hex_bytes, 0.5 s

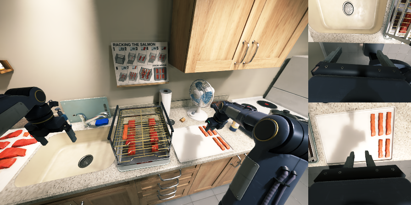R 379 530 498, -6 97 25, 98 0 20, 32. L -428 393 301, 0 100 0, 99 0 14, 110. Base. Head -8 32. Camera 887, 0 53 85, 100 0 0

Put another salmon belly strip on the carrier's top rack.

5D1D2EAE880380B7D9B4A8008057FE800800800000800800800800800
